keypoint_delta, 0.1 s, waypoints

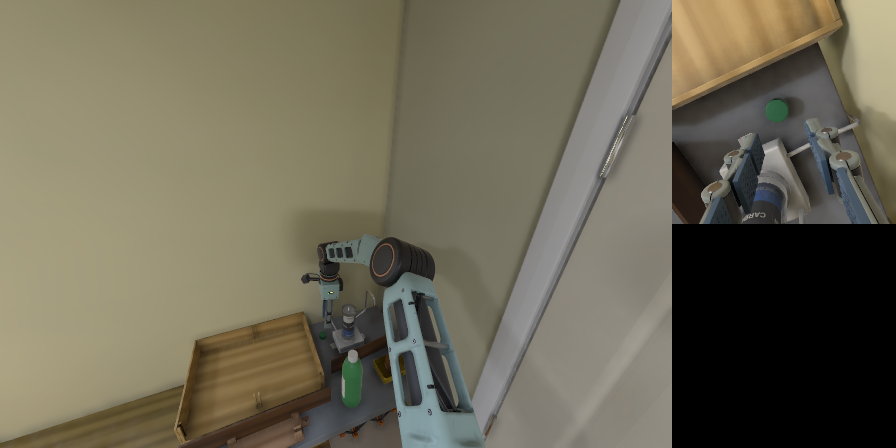R -35 649 646, -5 100 -1, -20 0 98, 43. Base. Camera 740, 0 38 92, 100 0 0

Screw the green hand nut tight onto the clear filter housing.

R486525494521500506495500498 B501500500
